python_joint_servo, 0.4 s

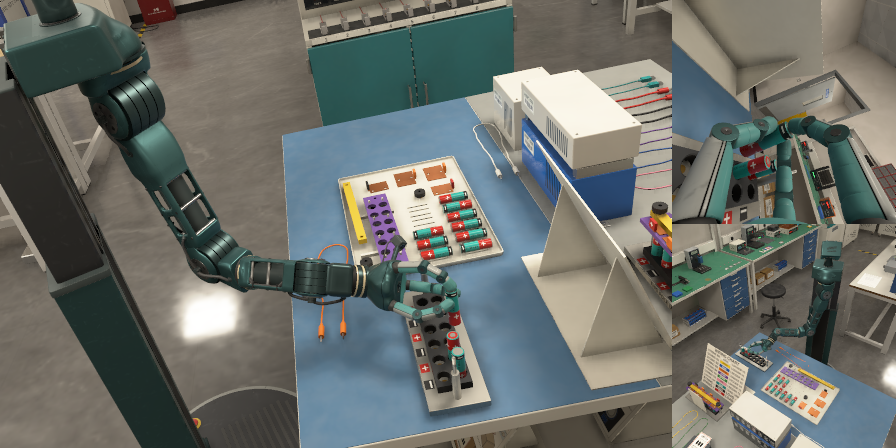R joints 59 9 94 50 -53 5, 449 -447 133, 63 -78 4, -63 -48 61, 18, tips 0 -18 152, 13 7 151, -16 9 151. Torso joints 658. Base. Camera 38 -1156 880, 26 78 -57, 89 -42 -18
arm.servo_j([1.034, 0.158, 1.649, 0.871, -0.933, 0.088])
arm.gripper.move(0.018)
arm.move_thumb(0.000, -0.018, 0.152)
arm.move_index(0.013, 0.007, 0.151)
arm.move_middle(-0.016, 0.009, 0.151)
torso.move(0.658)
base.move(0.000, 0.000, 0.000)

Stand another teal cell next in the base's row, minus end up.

arm.servo_j([1.045, 0.130, 1.578, 0.970, -0.831, 0.116])
arm.gripper.move(0.002)
arm.move_thumb(-0.001, -0.006, 0.147)
arm.move_index(0.009, 0.004, 0.149)
arm.move_middle(-0.006, -0.004, 0.144)
